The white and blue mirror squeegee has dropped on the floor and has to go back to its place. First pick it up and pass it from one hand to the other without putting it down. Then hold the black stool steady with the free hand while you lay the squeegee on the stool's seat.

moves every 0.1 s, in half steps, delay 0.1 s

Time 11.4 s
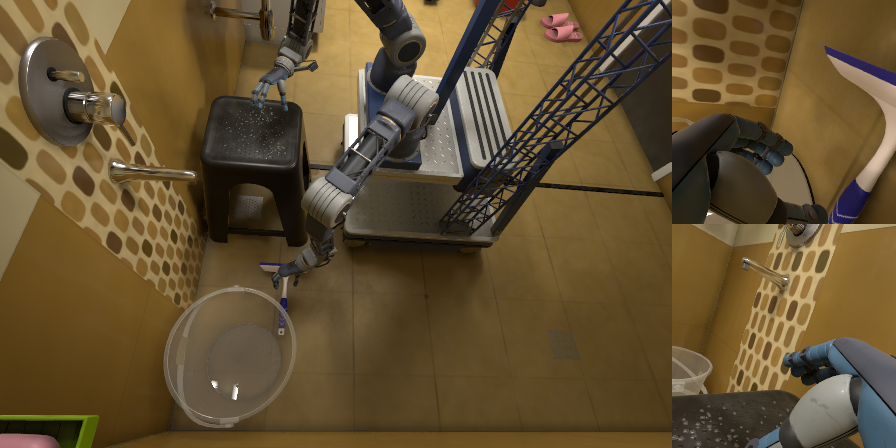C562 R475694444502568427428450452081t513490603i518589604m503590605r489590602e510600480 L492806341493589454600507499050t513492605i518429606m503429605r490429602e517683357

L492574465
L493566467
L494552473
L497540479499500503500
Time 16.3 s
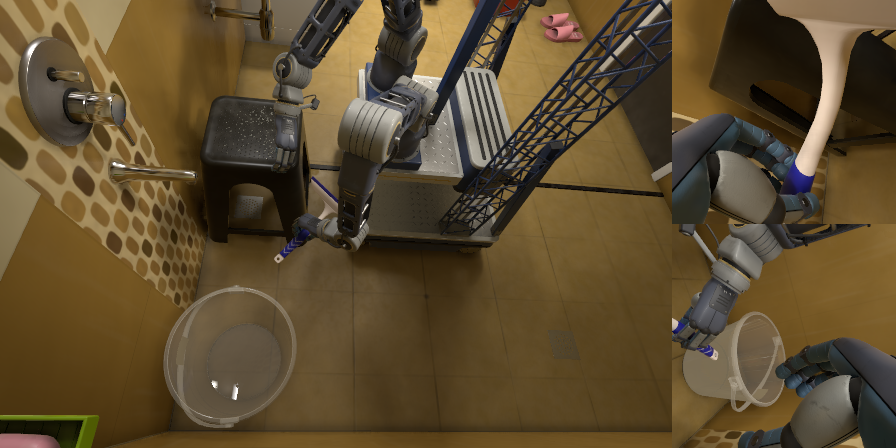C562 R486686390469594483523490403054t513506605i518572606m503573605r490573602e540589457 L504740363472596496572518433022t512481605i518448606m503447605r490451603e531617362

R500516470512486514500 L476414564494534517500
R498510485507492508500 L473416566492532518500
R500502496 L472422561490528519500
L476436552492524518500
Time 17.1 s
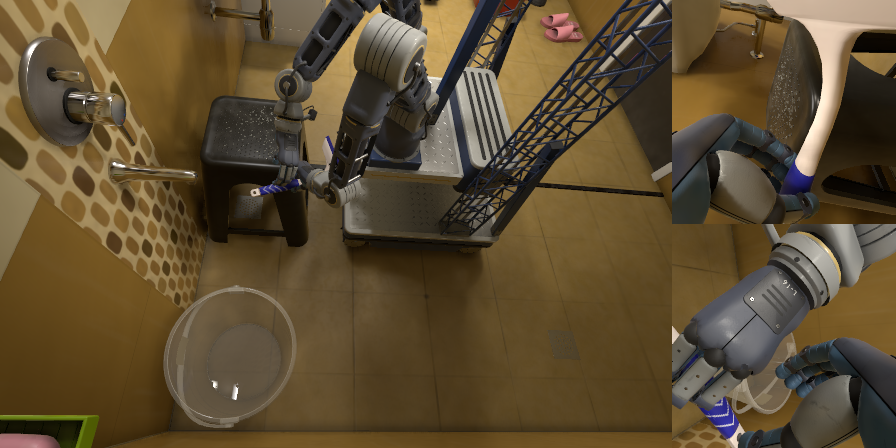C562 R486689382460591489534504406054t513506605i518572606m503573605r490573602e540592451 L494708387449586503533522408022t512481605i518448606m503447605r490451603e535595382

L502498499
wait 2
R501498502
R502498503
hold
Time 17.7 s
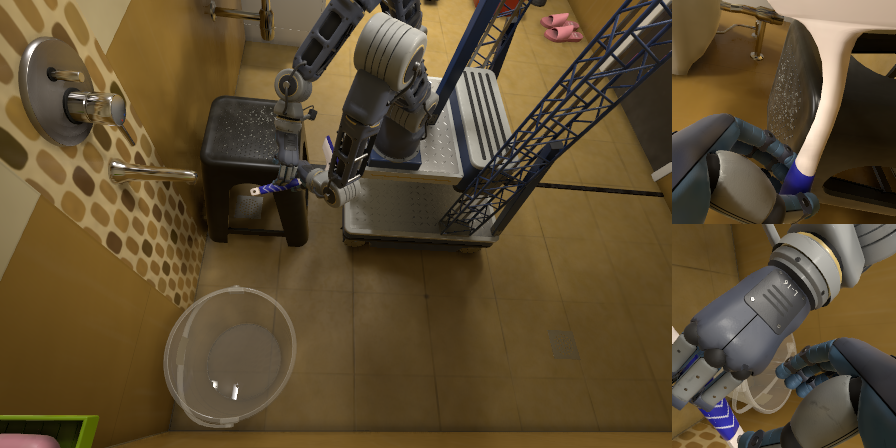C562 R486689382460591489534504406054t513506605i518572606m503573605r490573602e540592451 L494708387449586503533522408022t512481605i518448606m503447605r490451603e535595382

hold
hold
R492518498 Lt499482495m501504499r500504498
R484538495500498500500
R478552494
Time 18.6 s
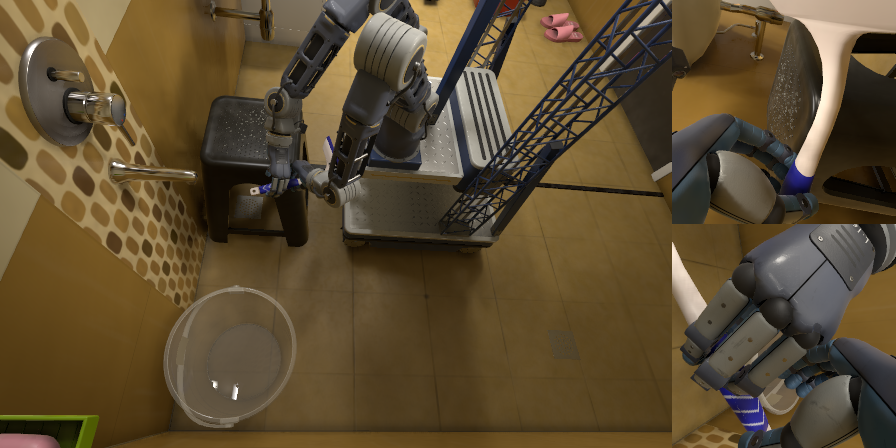C562 R480703380461591489536504407054t513506605i518572606m503573605r490573602e532601444 L494708387449586503533522408022t511481604i518448606m504446605r489451602e535595382

R492522498
R496510497
hold
hold
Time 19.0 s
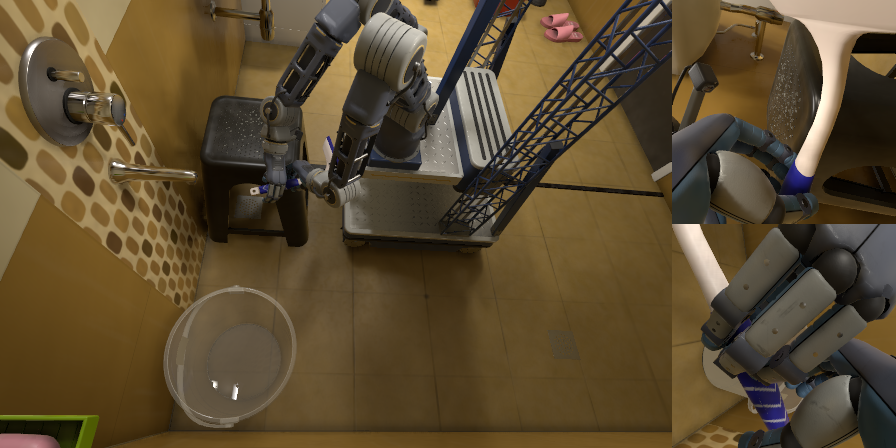C562 R478708380461592489536504407054t513506605i518572606m503573605r490573602e529605442 L494708387449586503533522408022t511481604i518448606m504446605r489451602e535595382

Rt500504500i500496500m500495500r500495500
hold
Rt500504500i500496500m500495500r500495500
Rt500504500i500496500m500495500r500495500
Rt500504500i500495500m500495500r500495500 Lt501483495
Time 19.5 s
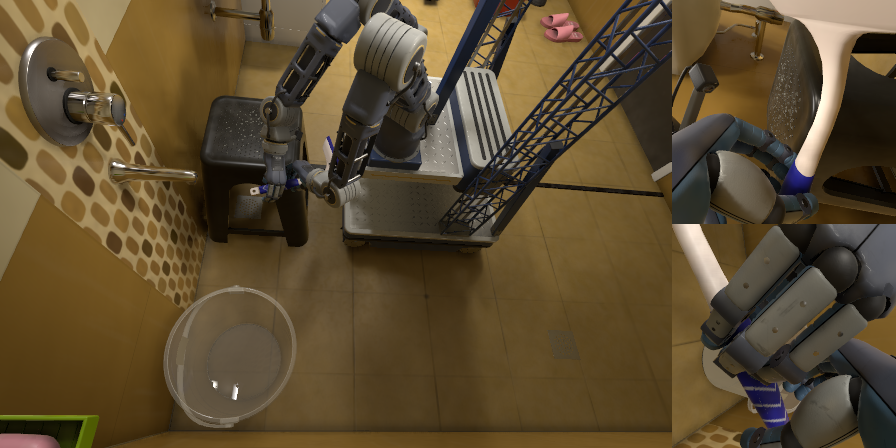C562 R478708380461591489536504407046t513509605i518569606m503568605r490568602e529605442 L494708387449586503533522408022t511481604i518448606m504446605r489451602e535595382

Rt500504500i500495500m500495500r500495500
Rt500504500i500494500m500495500r500495500
Rt500504500i500494500m500495500r500495500
Rt500505500i500494500m500495500r500495500
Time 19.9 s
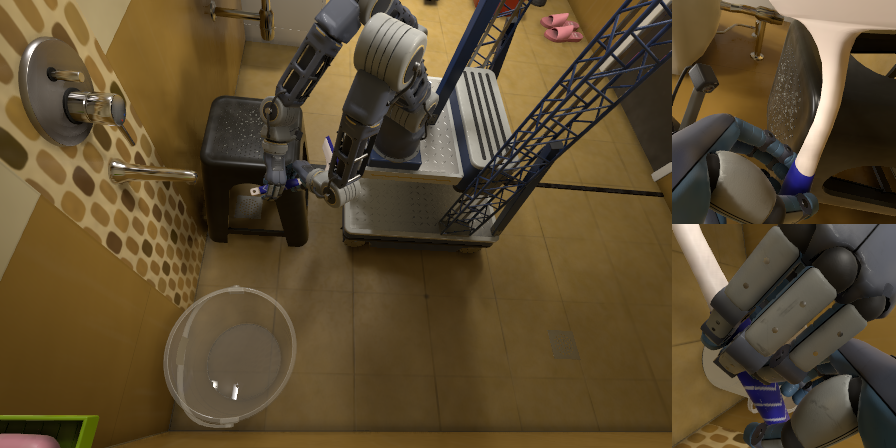C562 R478708380461591489536504407036t513514605i518563606m503562605r490563602e529604442 L494708387449586503533522408022t512481604i518448606m504446605r489452602e535595382

Rt500505500i500494500m500495500r500495500
Rt500505500i500494500m500495500r500495500
Rt500505500i500494500m500495500r500495500
Rt500506500i500494500m500495500r500495500
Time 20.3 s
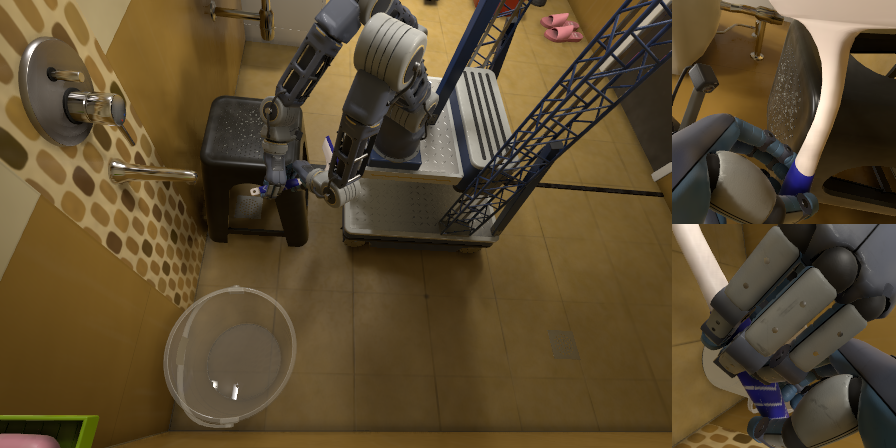C562 R478708380461591489536504407024t513519605i518556606m504556605r490557602e529604442 L494708387449586503533522408022t512481604i518448606m504446605r489452602e535595382

Rt500501500i500497500m500494500r500495500
Rt500507498i500495498m500498499r500494500
Rt501514496i500493497m500498498
Rt501521493i499490496m500497497
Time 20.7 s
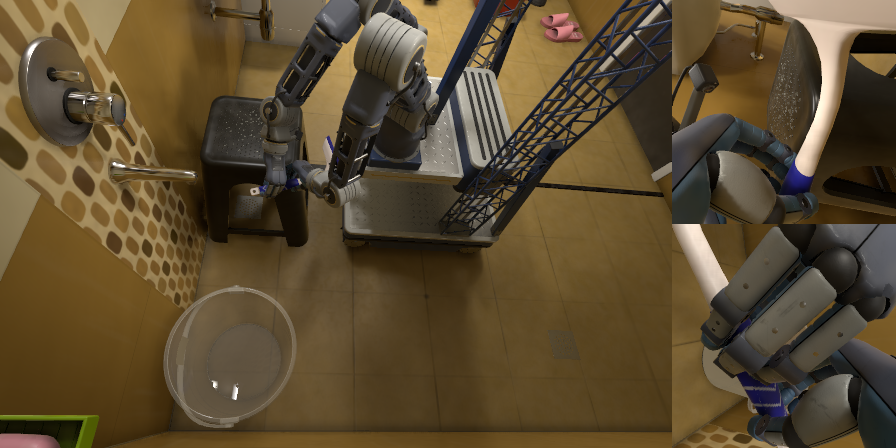C562 R478708380461591489536504407021t513519605i518553606m503553606r490551602e529604442 L494708387449586503533522408022t512481604i518448606m504446605r489452602e535595382

Rt501519495m500496498r500497499
Ri499489497m500494498
Rt501518495r500496498
hold
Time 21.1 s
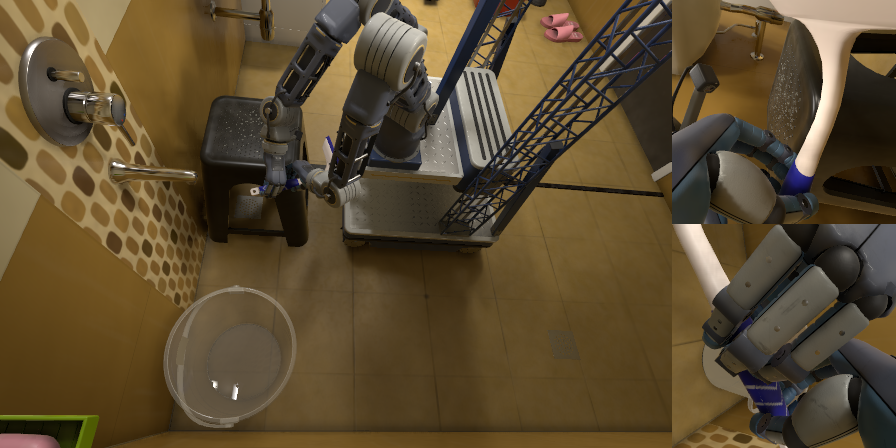C562 R478708380461591489536504407019t513521605i517552606m503553605r489549602e529605442 L494708387449586503533522408022t512481604i518448606m504446605r489452602e535595382

Lt500484497i499509497
Lt500490499i499499499m500501499r501503499
Lt499509502i501476499m499486500r500496501
Lt500533496i501457494m499462496r499470501
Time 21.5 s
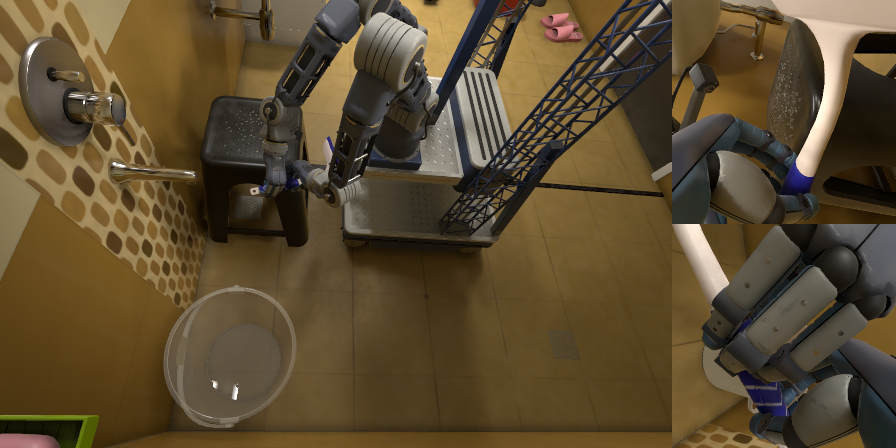C562 R478708380461591489536504407018t513521605i517552606m503553605r489548602e529605442 L494708387449586503533522408023t512482605i518447605m504446605r489452602e535595382

Lt501544488i500450487m499449488r499451494
Rt501519494m501496499r501499500 Lt501538486r500446485
R501498502 Lt500522487r501464485
Lt501510493i500491494m501491495
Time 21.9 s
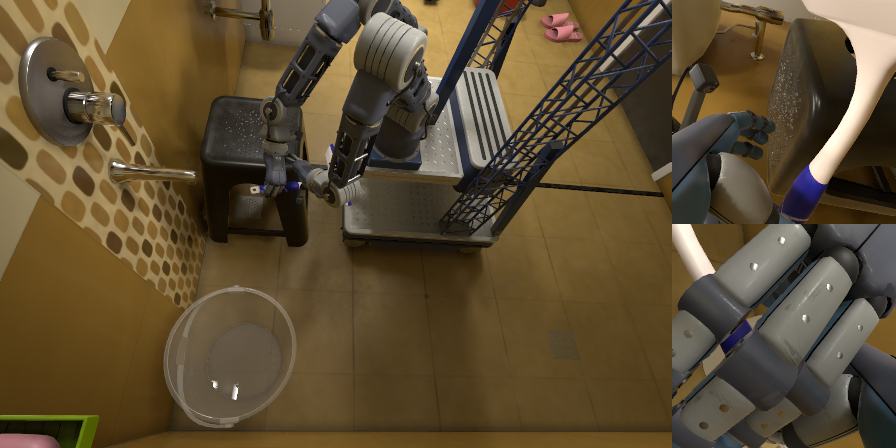C562 R478708380461591489536504407018t514521605i517552606m503552605r489548602e529605442 L494708387449586503533522408081t512524595i518396594m503396595r489401595e535595382

Lt501504496m501494496r501493495
R497496504t499518495i500488496 L503494501t501499501i500504504m500504504r500504504
R485492522499500498500 L513474499504502500500t500496503i500505504m500505504r500504504
R471486546497502495500 L524454498509504500500i500506505r500505504
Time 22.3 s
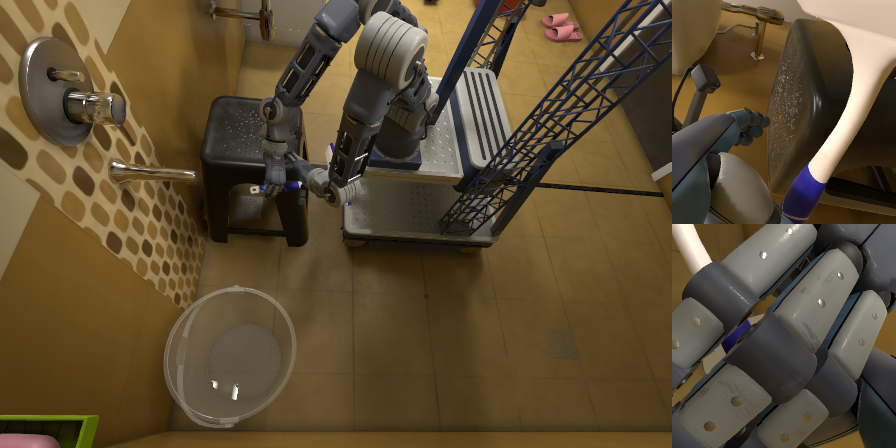C562 R477708380461591488536504407018t514522605i518552606m504553605r490548602e529604442 L494707387449586503532523408081t513529591i518393593m503393594r489392591e535594382

R457480567496504493500 L518452495520506498500t500496503i500504502m500503502r500504503
R450478578496506493500 L508464493529510495500r500503502
R444478584496506493500 L493484492534512495500
R442480585499506494500 L480502493535512497500
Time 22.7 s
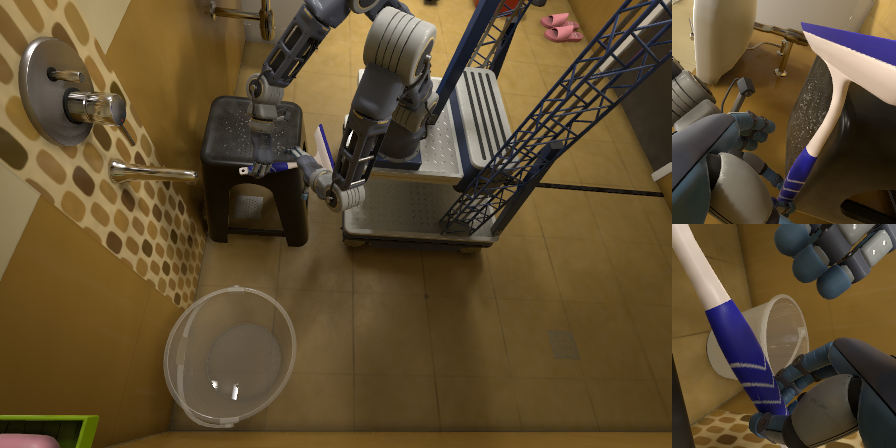C562 R469704393464593487533500406019t513521605i518552606m504553605r490548602e524602449 L497699387451586517529534411081t513525595i518398596m503397597r489397594e539592383

R440484586499504494500 L468516493535512497500t500497501i500503502m500502501
R440484586497504495500 L462522494535514497500t500499500i500499499m500501500
R439486584497506495500 L459526496535514497500t500496502i500501501m500502501
R439490584497506495500 L459530496533512498500t500492504i500503501m500503501
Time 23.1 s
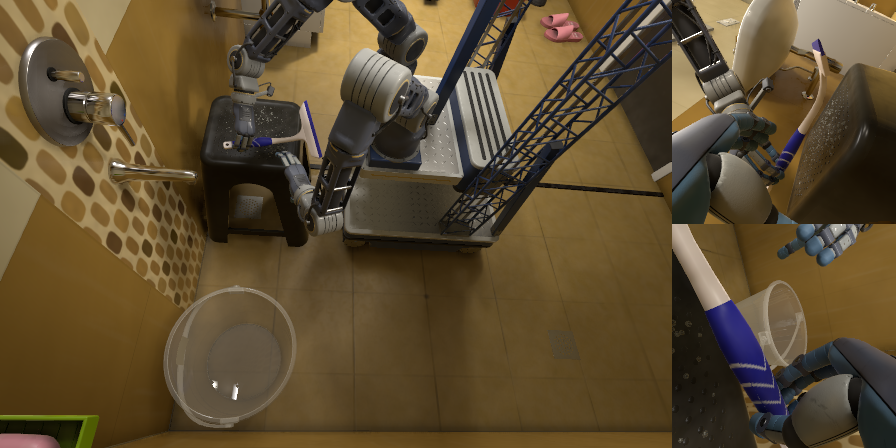C562 R454701414468594487529496404019t513521605i518552606m504553605r490548602e518602458 L490702386458578547521559422081t513523595i518400597m503399598r489397594e531605373

R438492583497506495500 L454532496534512499500t500489506i500506503m500504501
R443492578 L451534495536512498500t500503499i500498500m500498500
R451494569499504498500 L451536498536512498500i500496498m500497499
R463496553497504499500 L450534501534512499500i500496498
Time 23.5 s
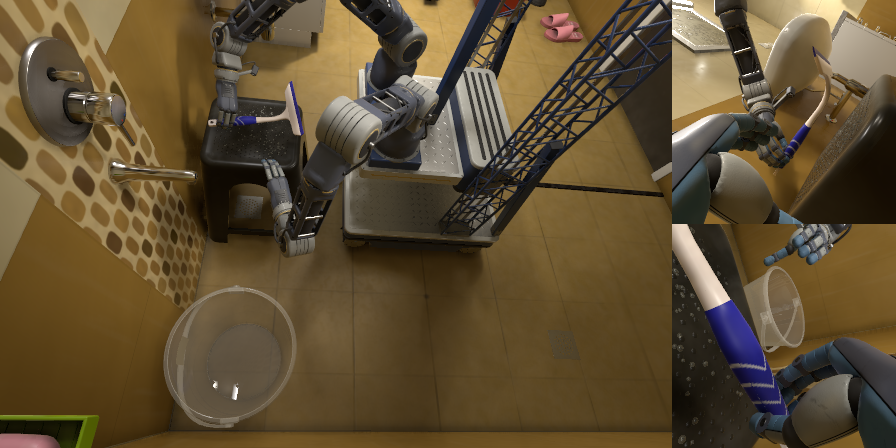C562 R442699432470595486526494404019t513521605i518552606m504553605r490549602e510605465 L480709386465563570516577438081t513518599i518401598m503400599r489397594e522624363

R480498530 L449534503532512500500e482604471
L449534508531510501500e498606467
R500496500e501504493 L458528515527508499500e502592476
L466522521521506500500e497572490
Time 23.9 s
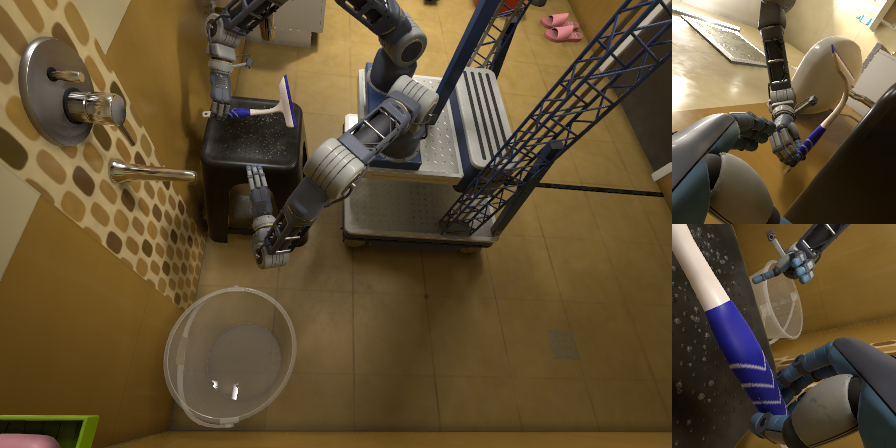C562 R438699437470594485524493403019t513521605i518552606m504553605r490549602e506607469 L469716387472544586511590457081t513523596i518399597m503398598r489397594e517647357

L481512515e499542494
L494502506503500501500
R503498501
hold
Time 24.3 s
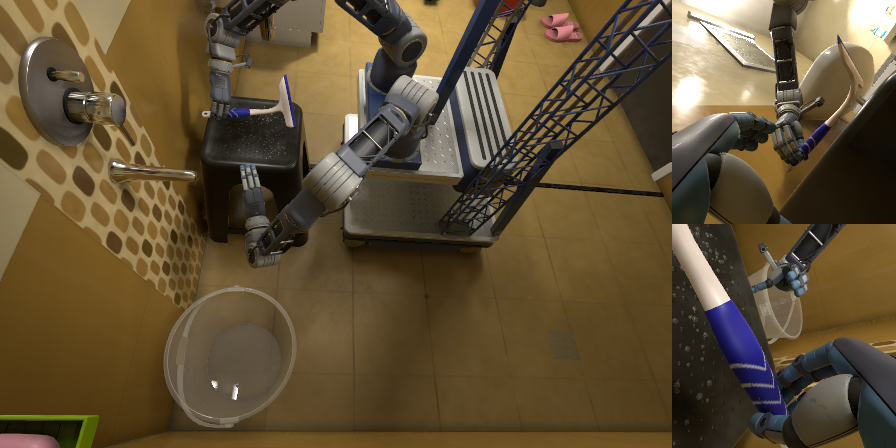C562 R438699437470594485524493403019t513521605i518552606m504553605r490549602e507607468 L466718390474538589510593464081t513523596i518399597m503398598r489397594e517657355

L500498504
L494506517
L486512533
L480518546
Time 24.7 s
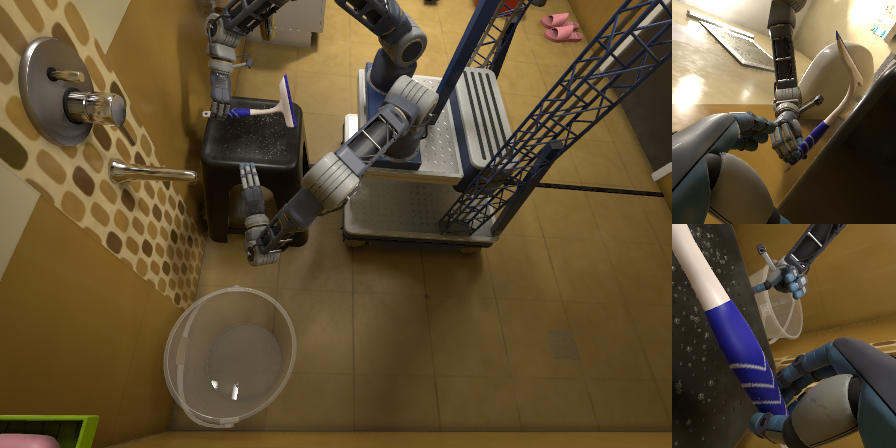C562 R438699437470594486524493403019t513521605i518552606m504553605r490549602e507607468 L464719392474538589510593464081t513523596i518399597m503398598r489397594e516657356

L478520551
L482520546
L488514539
L492510530
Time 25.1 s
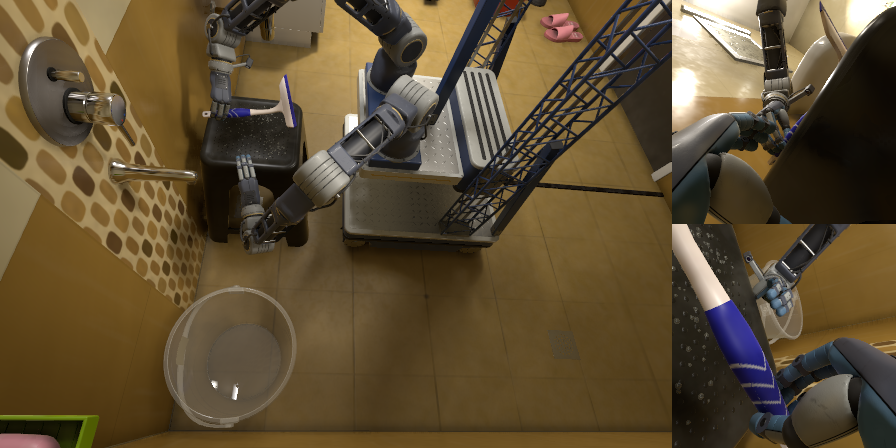C562 R438699437470594486524493403019t513521605i518552606m504553605r490549602e507607468 L460724402474538589510593464081t513523596i518399597m503398598r489397594e512660359

L494508522
L497504511
hold
hold
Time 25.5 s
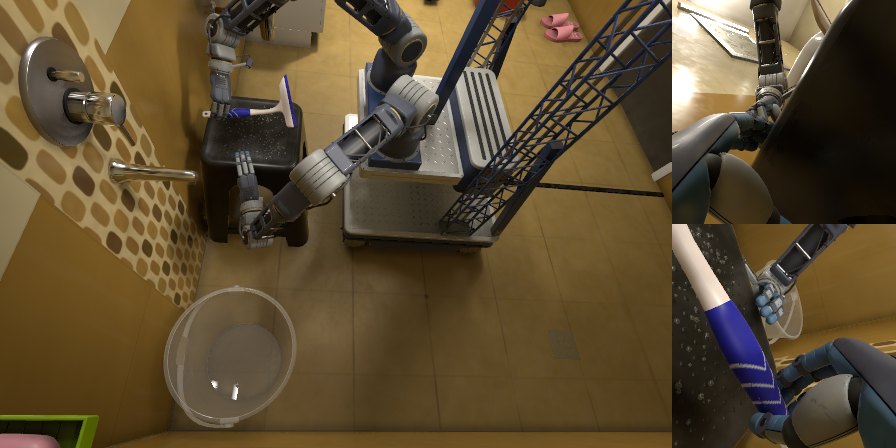C562 R438699437470594486524493403019t513521605i518552606m504553605r490549602e507607468 L459726406474538589510593464081t513523596i518399597m503398598r489397594e510662361

Lt500498502i500505504m500506504r500506504
Lt500488507i500511507m500512507r500512507
L501498502i500512507m500512507r500512507
Lt500489505i500514505m500512504r500512504
Lt500485503i500513503m500511502r500512502
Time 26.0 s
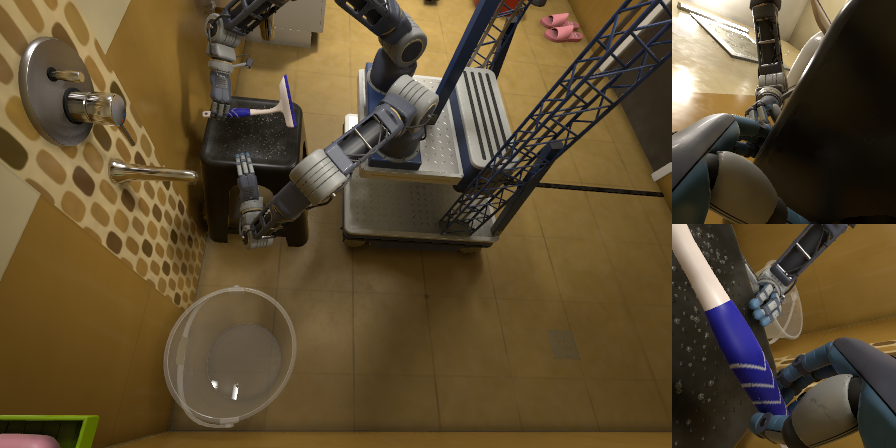C562 R438699437470594486524493403019t513521605i518552606m504553605r490549602e507607468 L459726406474538589510593464081t513515601i518407602m503407604r490407600e510662361

Lt500497501m500512500r500513500
Lt500495502i500505502m500501501r500503500
Lt500489503i500508502m500502501
L502500499t500479505i500510502m500502501r500503501
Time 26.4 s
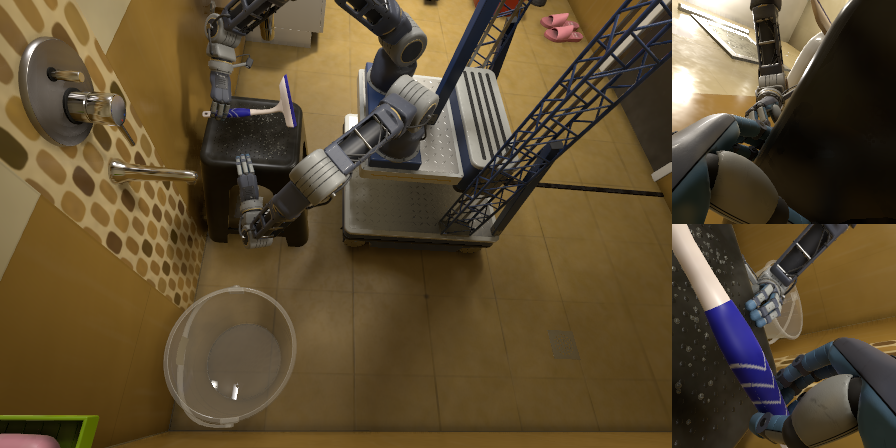C562 R438699437470594485524493403019t513521605i518552606m504553605r490549602e507607468 L459725406474537589510593464081t512514602i518414605m503414605r489416602e510662361

Lt501478505i499512502m500505500r500503501
R500502500
R499520494499502498500 Lt502485505i499509502m500503500r500502501
R499542489497504499500 Lt503489504i500507502
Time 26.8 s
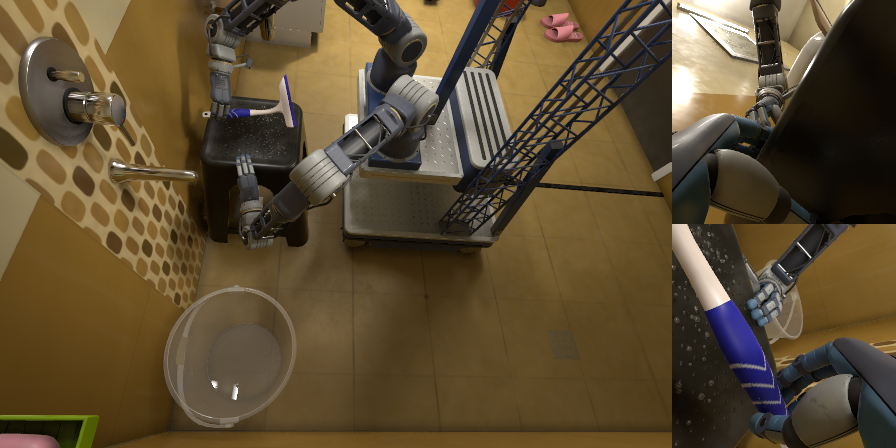C562 R437700437470594485524493403019t513521605i518552606m504553605r490549602e507607468 L459726406474538589510593463081t511512602i518414605m503413605r489415602e510662361

R499548489
R499542494
R500532496500502500500 Lt501489503r500501500
R502522499
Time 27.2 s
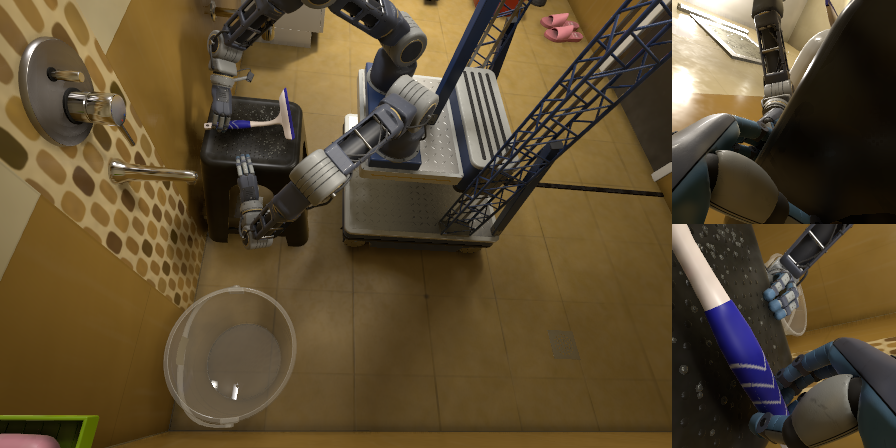C562 R437710434470594485522492403019t513521605i518552606m504553605r490549602e503613466 L459725406474538589510593464081t513512603i518414605m503413605r489415602e510662361

hold
R501500502
Lt502488503i499509502m500504501r500502501
Lt502487504i499510502r500503501
Rt500514497i499491497m500497499r500499500 Lt502485504
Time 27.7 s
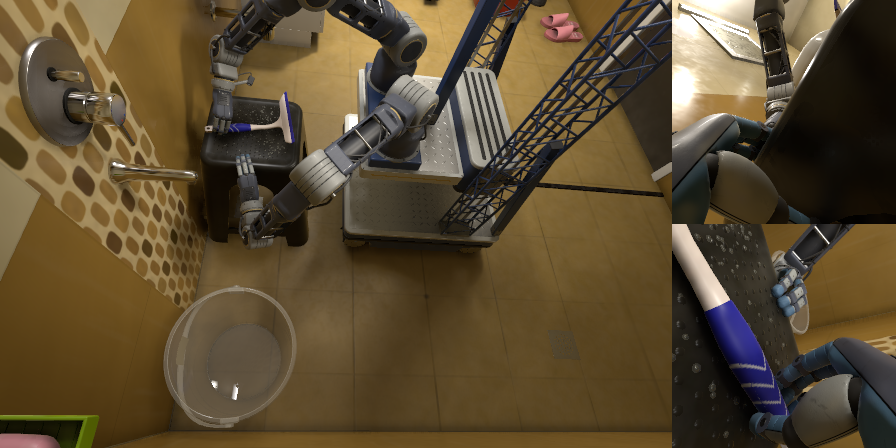C562 R437712434470594485522492403019t513521605i518552606m504553605r490549602e502614466 L459725406474537589510593464081t512511603i518414605m503413605r489414602e510662361

Rt500505499i500497499m500499499
Rt500499500i500501500m500501500r500501500 Lt502482504i499511502m500504500r500501500
Rt500497500i500503500m500503500r500504500
Rt500495500i500505500m500505500r500506500
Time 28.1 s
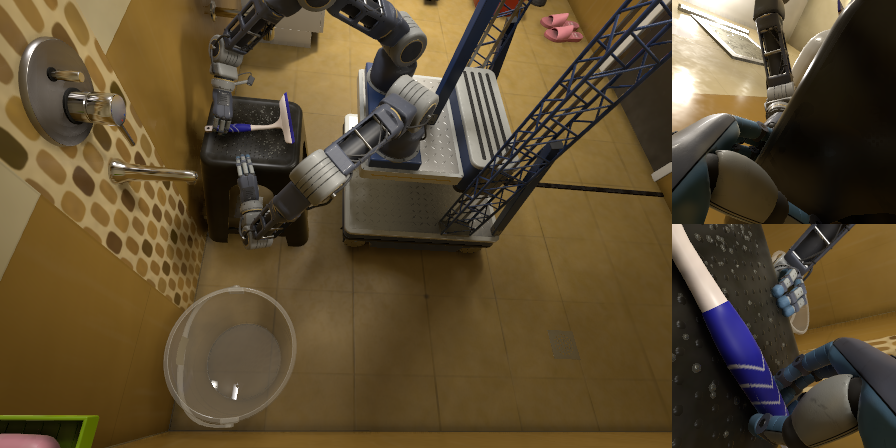C562 R437712434470594485522492403021t513520605i518553606m504553605r490549602e502614466 L459725406474537589510593464081t512511603i518414605m503413606r489415602e510662361

Rt500487499i500514499m500513500r500518500 Lt502483504m500505501r500503501
Rt500491499i500514499m500512500r500514500
Rt499496500i500510499
Ri500503500r500505500
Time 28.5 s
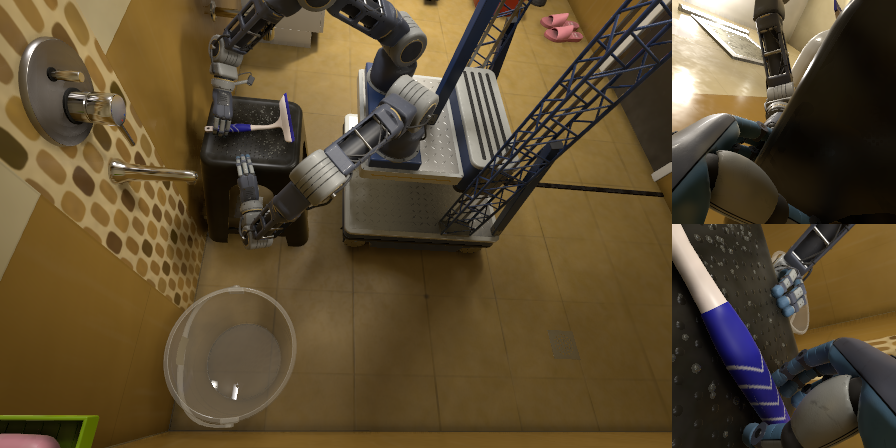C562 R437712434470594485522492403041t513510604i518565606m504564606r490563602e502614466 L459725406474537589510593464081t512511603i517414605m503413606r489415603e510662361

Rr500503500 Lt502481504i500512502r500501500
Rt500501500
hold
hold
R509478504t500494500i500506500m500506500r500506500 Lt502487503i499509502m500504500r500502500
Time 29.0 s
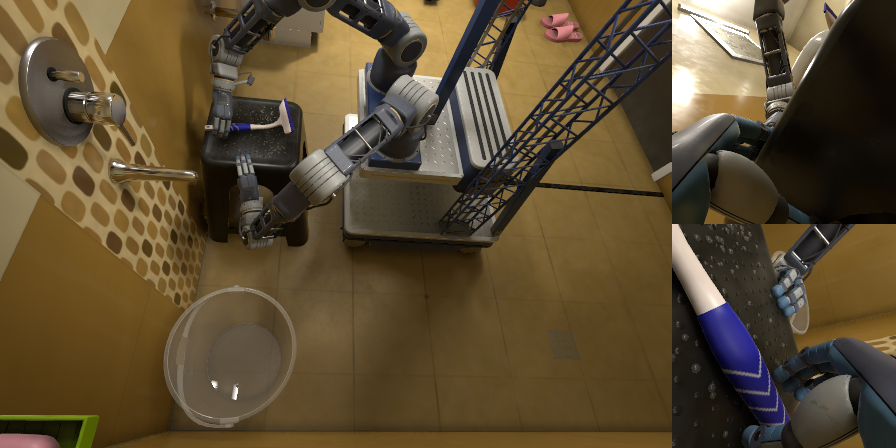C562 R437712434470594485522492403044t512511605i518568606m504568605r490568602e502614466 L459726406474537589510593464081t512510603i518414605m503413606r489414602e510662361

R518456508t500484500i500515500m500516500r500516500 Lt501496501i500503501m500501500r500501500
R531438515t500485500 Lt500501499i500499500m500499500r500499500
R541430520 Lt500504498i500497499m500497499r500496500
R549426523 Lt500505497i500496498m500495498r500495499
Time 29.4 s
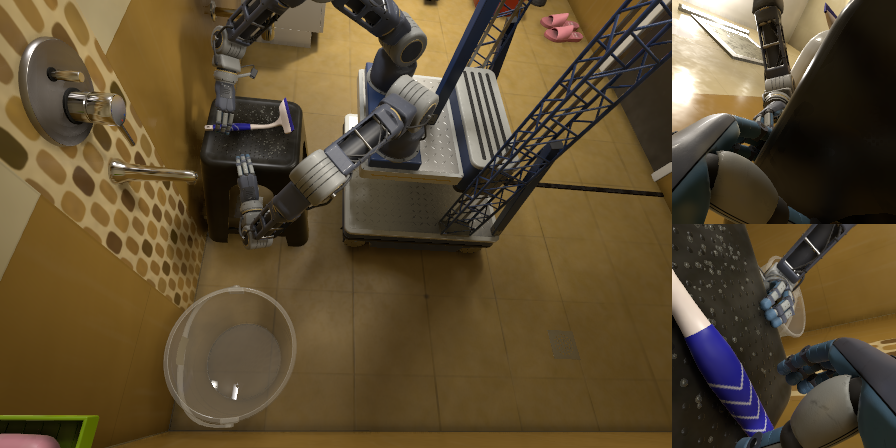C562 R441704436470594485522492403069t512499605i518580606m504580606r490581603e506607468 L459725406474537589510593464081t513511603i518413605m503413605r489414602e510662361

R553428525 Lt500511494i500487493m500488494r500487494
R556434526 Lt497508496i500488493m500489494
R553440525 L503496496t500505497
R547450522 L506490483r500496498
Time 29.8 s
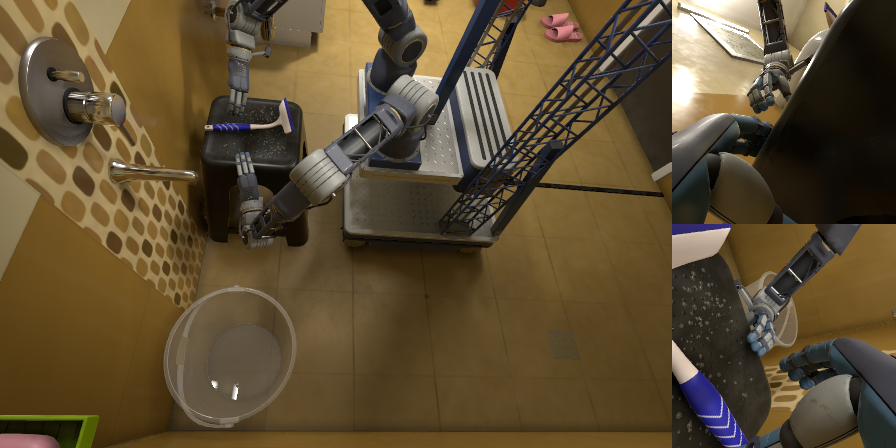C562 R452689441470594485522492403075t512495605i518582606m504583605r490584602e519594472 L459725406474538589510593464081t512520598i518403600m503403601r489403598e510662361

R538462518500500500500 L512482464
R521478509 L515476446r500499499
L521472435
L522470433
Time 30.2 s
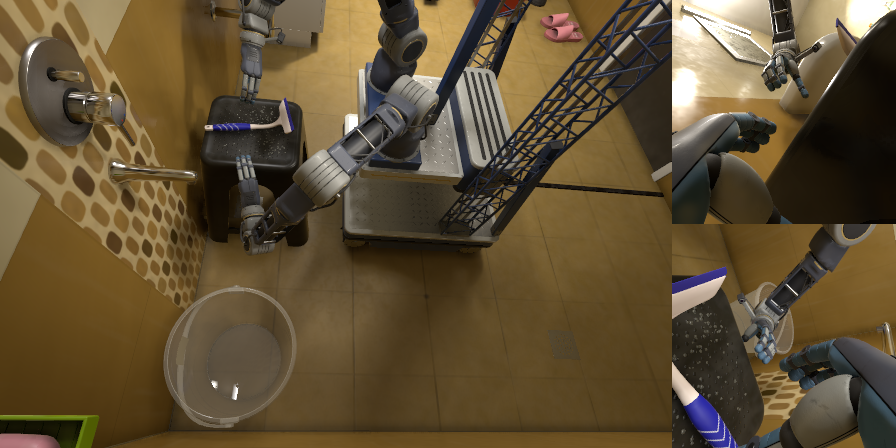C562 R460681445470594485522492403075t512495605i518582606m504583605r490584602e528587476 L461722399474538589510593464081t513521597i518400597m503400599r489399596e512660359

L518468435e537494472
L517474445e541500470
L514480455e529502479
L510488476
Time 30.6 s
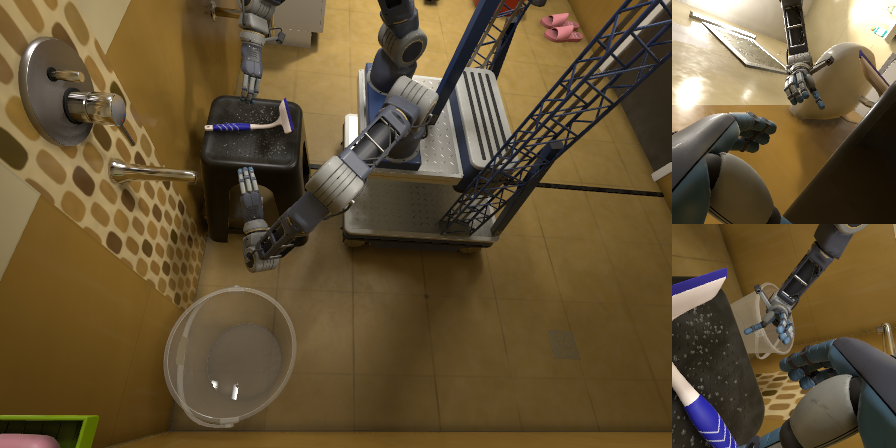C562 R460681445470594485522492403075t512495605i518582606m504583605r490584602e528587476 L465717385474538589510592463081t513521597i518400597m503400599r489399595e520658353

L503496494
R501498502
hold
hold
L502498499
